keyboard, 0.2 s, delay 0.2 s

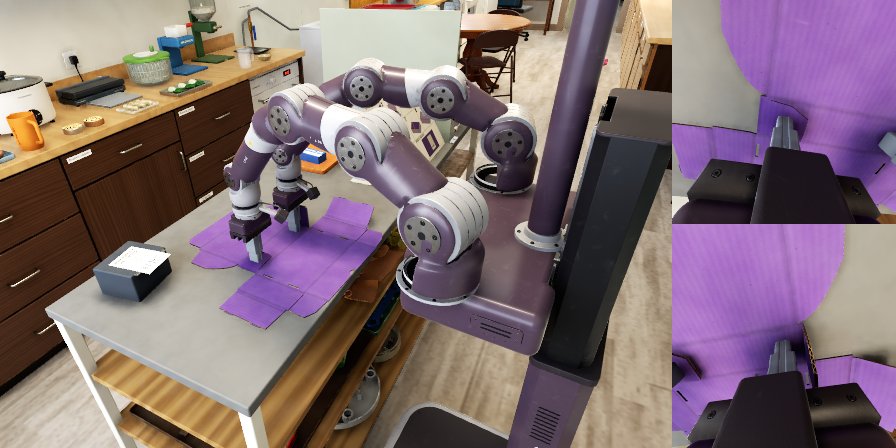R -144 658 1038, 0 100 0, 52 0 85, 0. L -228 652 898, 0 100 -1, 52 0 85, 0. Base. Camera 673, -2 53 85, 100 5 0

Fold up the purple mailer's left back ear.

R> w1 L> d10 r11 w13
